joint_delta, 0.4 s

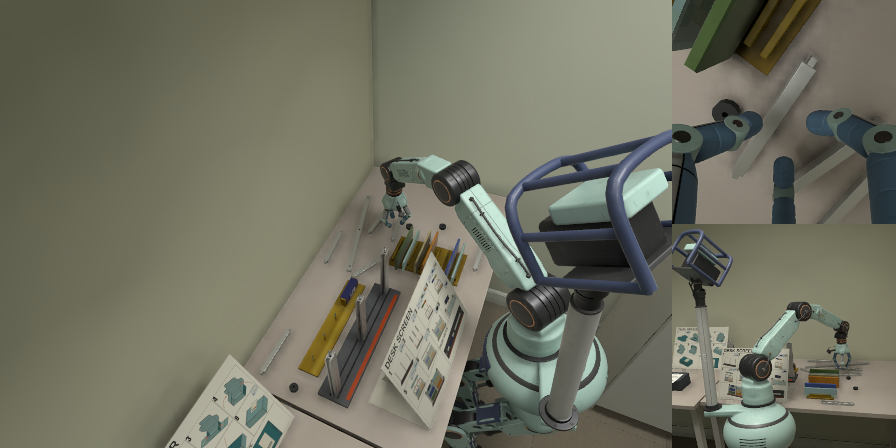R joints 44 47 70 6 57 -44, 417 -432 62, -4 0 -100, 100 -5 -4, 40, tips 0 -27 146, 24 14 146, -24 14 147. Torso joints 224. Base. Camera 229 728 1266, 24 -65 -72, -96 -27 -8

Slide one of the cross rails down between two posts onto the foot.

R505545480503477505501t500499500i501501500m499500500
